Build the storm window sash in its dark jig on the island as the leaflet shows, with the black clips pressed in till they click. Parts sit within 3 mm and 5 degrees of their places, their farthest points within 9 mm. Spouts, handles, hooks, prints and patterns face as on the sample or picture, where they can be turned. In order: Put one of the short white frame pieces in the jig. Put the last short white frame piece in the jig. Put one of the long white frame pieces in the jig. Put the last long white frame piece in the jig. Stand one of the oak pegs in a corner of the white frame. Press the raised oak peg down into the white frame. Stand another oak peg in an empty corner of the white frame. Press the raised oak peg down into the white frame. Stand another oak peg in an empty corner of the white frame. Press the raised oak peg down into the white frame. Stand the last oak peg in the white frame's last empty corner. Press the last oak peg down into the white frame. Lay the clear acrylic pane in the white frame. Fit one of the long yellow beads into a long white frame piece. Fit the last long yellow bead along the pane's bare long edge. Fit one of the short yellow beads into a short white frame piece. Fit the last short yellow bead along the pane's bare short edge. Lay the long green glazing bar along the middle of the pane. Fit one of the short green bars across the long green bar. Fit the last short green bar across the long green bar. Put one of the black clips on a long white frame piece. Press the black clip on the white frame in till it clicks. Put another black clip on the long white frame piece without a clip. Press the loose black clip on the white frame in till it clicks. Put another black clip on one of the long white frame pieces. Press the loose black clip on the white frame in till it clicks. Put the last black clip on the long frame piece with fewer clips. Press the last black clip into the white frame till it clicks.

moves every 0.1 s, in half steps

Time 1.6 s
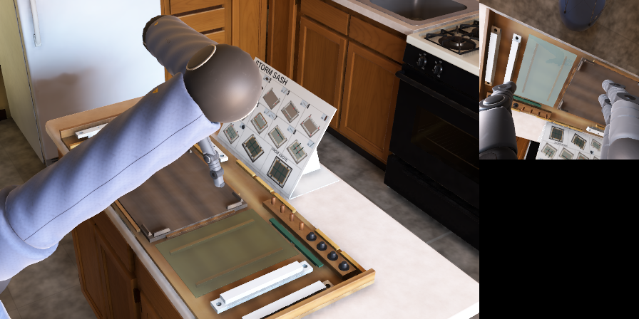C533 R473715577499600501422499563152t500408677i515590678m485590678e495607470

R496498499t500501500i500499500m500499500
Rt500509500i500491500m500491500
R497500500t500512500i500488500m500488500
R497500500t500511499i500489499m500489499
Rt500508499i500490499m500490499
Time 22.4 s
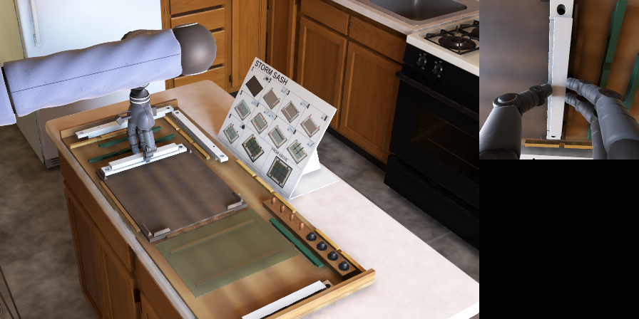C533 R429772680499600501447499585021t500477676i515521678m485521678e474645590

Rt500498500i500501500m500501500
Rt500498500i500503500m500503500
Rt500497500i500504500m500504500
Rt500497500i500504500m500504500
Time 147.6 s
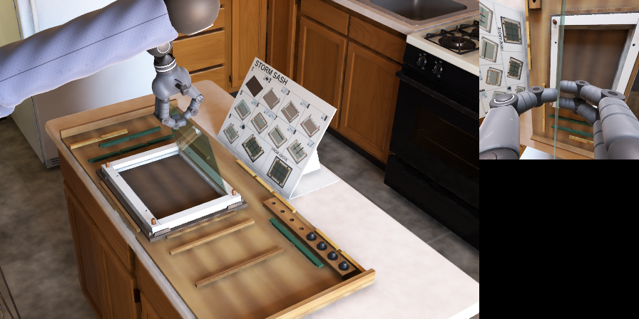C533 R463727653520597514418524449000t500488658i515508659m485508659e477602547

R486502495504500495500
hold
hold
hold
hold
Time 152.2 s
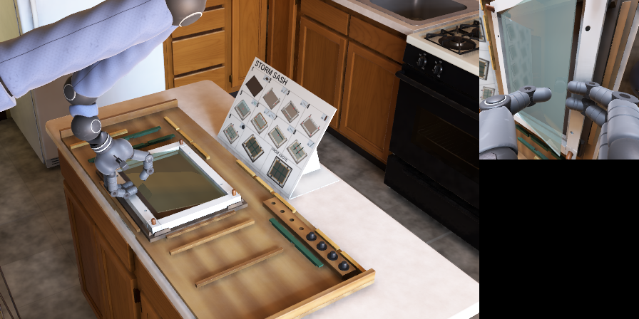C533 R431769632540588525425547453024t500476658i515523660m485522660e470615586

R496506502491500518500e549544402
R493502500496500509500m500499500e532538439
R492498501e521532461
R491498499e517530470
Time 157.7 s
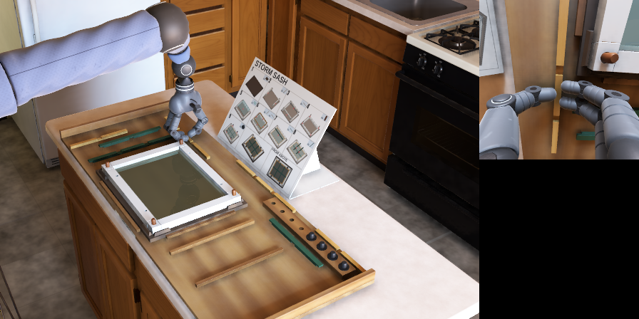C533 R460779717500600501416500446005t500484659i515512660m485511660e456643618

Rt500504498i500497499m500499499
hold
Rt500504498m500498499
Rt500505498i500496499m500497499
hold
R497496500
R497488500t500506497i500495498m500496498
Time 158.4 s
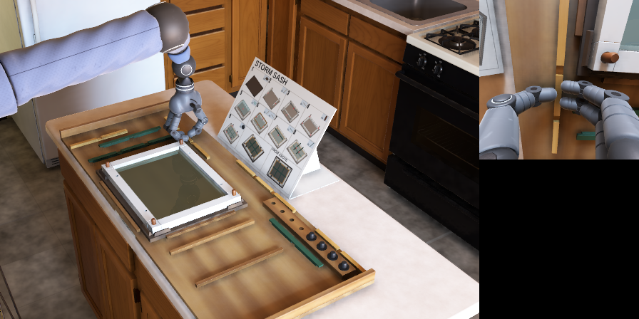C533 R460779717500600501415500447005t500485659i515512660m485512660e456643618

R498474499
R499450492t500508496i500493497m500495497
R499430482500498500500e506452485
R501430458500496500500
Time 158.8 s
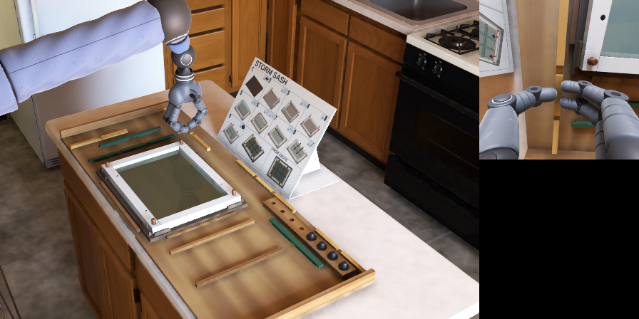C533 R460767714500600501416501446004t500485659i515512660m485512660e458636614

R507440433499494502500
R512464412499494502500
R514484399497492500500
R514496393496492502500
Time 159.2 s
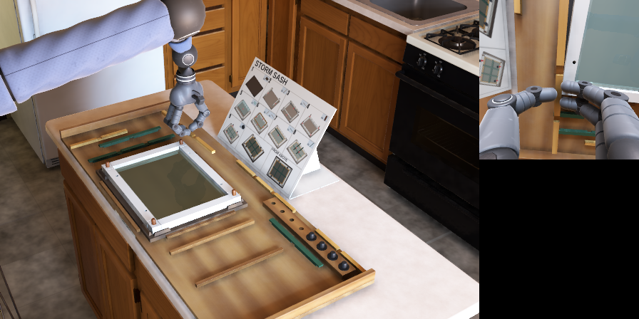C533 R463761693500600501419501441004t500485659i515512660m485512660e467626597

R514498393498492503500e536484420
R514498393498492503500
R512496395498492503500
R511498394496492502500
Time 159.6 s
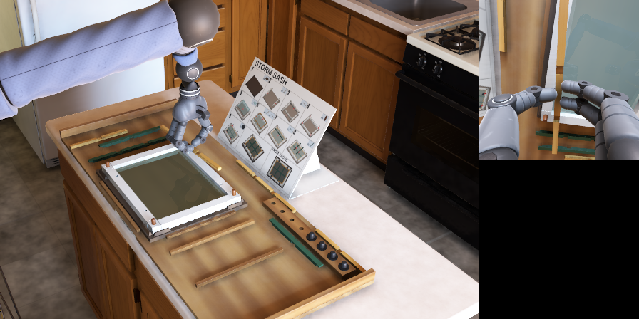C533 R467761669498600500423499436004t500485659i515512660m485512660e476622577

R513502398497492500500
R512518419499492502500e517504443
R506534445
R500534473497498500500
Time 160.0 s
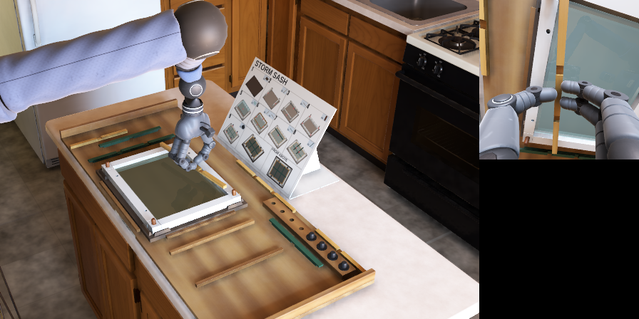C533 R470765654498600500426498433004t500485659i515512660m485512660e480622562

R499528492
R497512500
hold
hold
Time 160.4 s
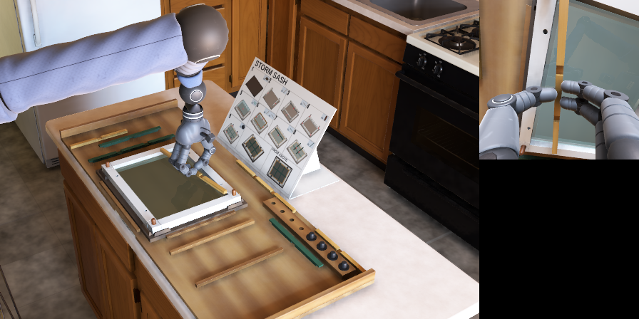C533 R470769653498600499426497433004t500485659i515512660m485512660e480625563

hold
hold
Ri500492495
hold
hold
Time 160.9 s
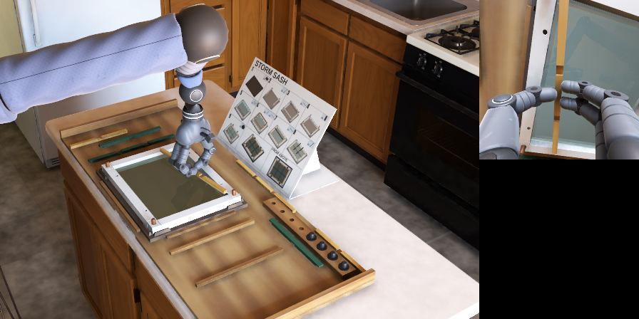C533 R470769653498600498426497433004t500485659i515512660m485512660e480625563

R496500502502500497500
R498504503506502495500
R502508504504504495500
R508510506502510497500
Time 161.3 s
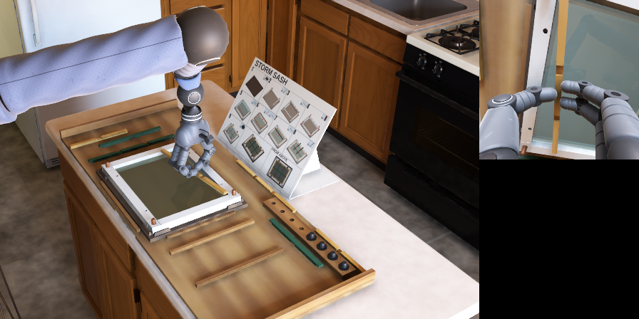C533 R470771653500600501425501434004t500485659i515512660m485512660e481626562

R515508513501518498500
R521502515500522500500
R519498514500518500500
R515498511501512498500
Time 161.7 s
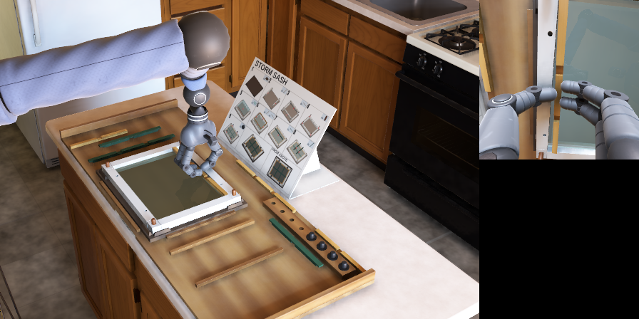C533 R475772656501600501416501445004t500485659i515512660m485512660e481629563

R505500506
hold
hold
Rt500504498i500496498m500497499
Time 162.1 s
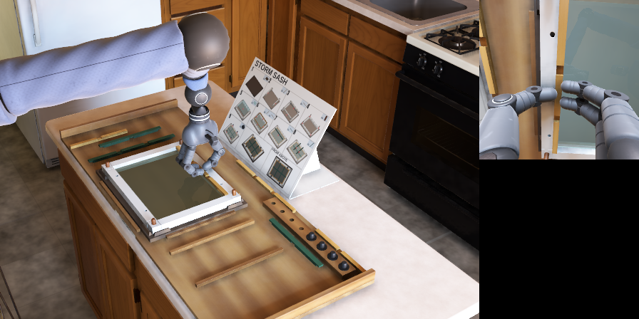C533 R476772657501600502415502447004t500485659i515512660m485512660e481629563

Rt500501500i500499500m500499500
Rt500498500i500501500m500502500
Rt500497500i500503500m500503500
Rt500495500i500504500m500504500
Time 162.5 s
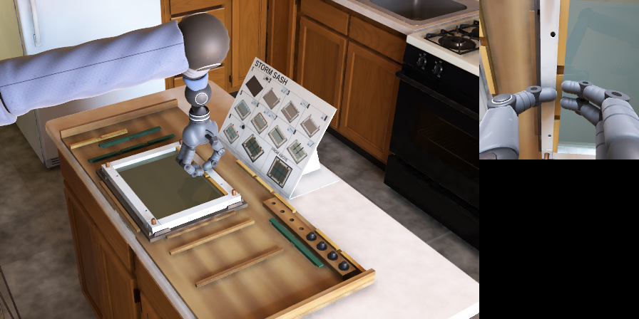C533 R476773657501600502415502447006t500484658i515513660m485514660e481629563

Rt500494501i500505500m500505500
Rt500495501
Rt500496501
hold
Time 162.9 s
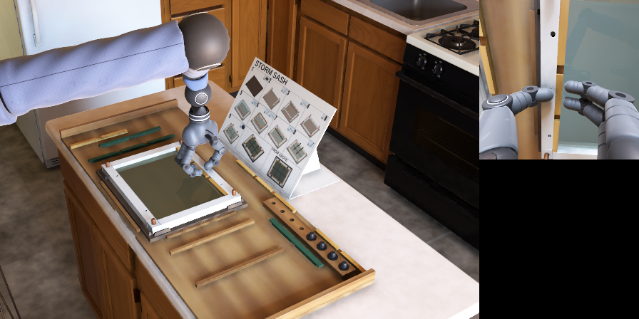C533 R476773657501600502415502447017t500479659i515518660m485518660e481629563

hold
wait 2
R497486500
R497472500
R499452502500508500500t500501500e495474496
